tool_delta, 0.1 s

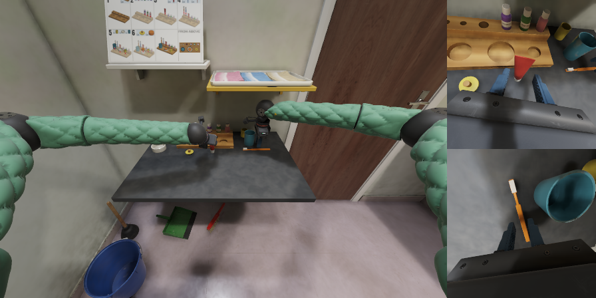R 197 460 712, -1 99 10, 0 -10 99, 26. L -70 424 670, 20 64 74, 96 1 -26, 49. Base. Head 0 34. Camera 512, 0 57 82, 100 0 0

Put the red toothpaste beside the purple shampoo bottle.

R500500500500500500500 L500500521500500500500 B500500500
